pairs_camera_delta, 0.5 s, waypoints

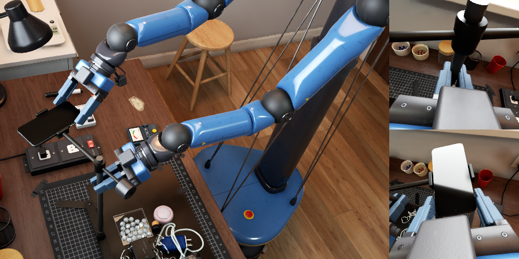R -313 -48 1103, -59 80 6, -74 -58 34, 72. L -236 136 1077, -85 51 -8, -47 -71 52, 15. Camera 1975, 16 -65 -75

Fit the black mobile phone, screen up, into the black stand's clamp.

R: position x=-1 y=+0 z=+0 rotation rx=+0.1 ry=+0.1 rz=-0.1 grip=+20 | L: position x=+0 y=+0 z=-1 rotation rx=+0.0 ry=+0.0 rz=+0.1 grip=+40
